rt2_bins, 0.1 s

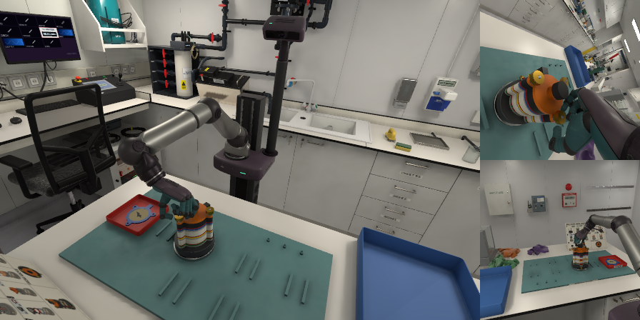R 682 112 166, 29 18 -94, -52 85 0, 19, tips 17 23 106, 17 71 108, 7 43 74, -10 40 66, -21 39 60. Base. Camera 1087 473 661, -81 -35 -47, -43 90 6

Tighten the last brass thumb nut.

0 128 128 128 128 128 128 205 128 128 128 128 128 128 128 128 128 128 128 128 128 128 128 128 128 128
